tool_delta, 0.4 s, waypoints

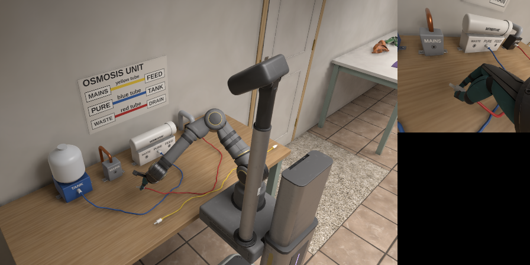R -244 1009 1033, -47 88 -9, 8 15 99, 4, tips 13 27 104, 13 50 105, 6 38 53. Base. Camera 1074, 1 56 83, 100 -2 0

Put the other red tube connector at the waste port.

R494590480491505537496t502511496i502489496m500500500 B500500500
